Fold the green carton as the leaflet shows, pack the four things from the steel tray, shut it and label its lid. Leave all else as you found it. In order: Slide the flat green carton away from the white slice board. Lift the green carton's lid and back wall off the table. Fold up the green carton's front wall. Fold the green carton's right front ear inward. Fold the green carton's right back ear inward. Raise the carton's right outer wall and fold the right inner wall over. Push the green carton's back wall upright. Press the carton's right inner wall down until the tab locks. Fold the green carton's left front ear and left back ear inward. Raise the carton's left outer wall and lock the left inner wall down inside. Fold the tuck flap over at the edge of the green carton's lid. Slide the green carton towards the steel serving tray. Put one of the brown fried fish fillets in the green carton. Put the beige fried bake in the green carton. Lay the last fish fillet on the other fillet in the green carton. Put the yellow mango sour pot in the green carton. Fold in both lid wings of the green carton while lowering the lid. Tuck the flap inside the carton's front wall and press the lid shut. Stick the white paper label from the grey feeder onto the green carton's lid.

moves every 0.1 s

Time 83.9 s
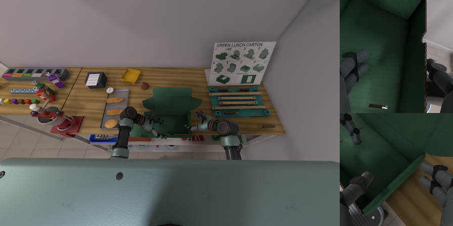C562 R533663325447571546564497577071t500455645i512544647m488543647e566627219 L491675315575565488512469406090t500554647i512448648m488446647e447629242 E501562

R487488497502481499500 L470458499500500499500i500484499m500486499
R482494498502482500500 L466464502505502498500t500510499
R478498500502482500500 L467469504510503496500
R476501501501482500500 L470474506513504495500t500503499
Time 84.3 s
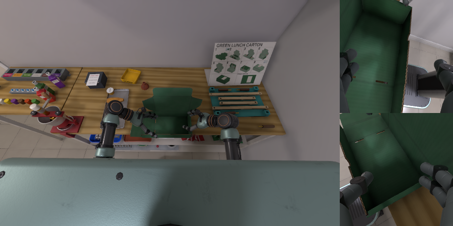C562 R526661325437571532541495591071t500455645i512544647m488543647e564628227 L479659316577563491510475404119t500569646i512433647m488433647e432629242 E501562

R476503501501482500500 L473478505515505494500t500500499i500499500m500499500
R476507501502482500500 L476480505517505494500
R476513502502481500500 L478482505516504494500
R478525504502482499500 L486488503510503496500
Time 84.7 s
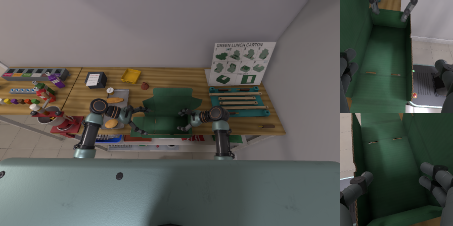C562 R516664325431570516515492599071t500455645i512544647m488544647e555629236 L468651319581558500502497400120t500569645i512432647m488432647e415624240 E501562

R481536507502483499500
R484541508501485500500
R488538506501489500500
R493531503501493500500
